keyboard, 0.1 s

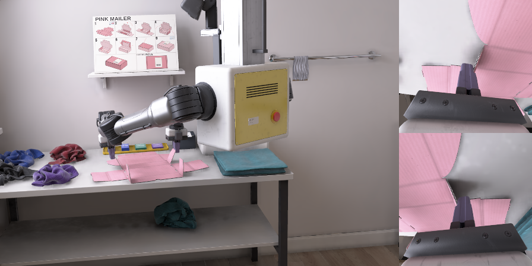R -127 529 2120, -5 100 -2, 95 5 31, 0. L -417 526 2025, 5 100 1, 95 -5 31, 0. Base. Camera 591, -1 21 98, 100 3 0

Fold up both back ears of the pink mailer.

R> a10 s3 L> d9 w3
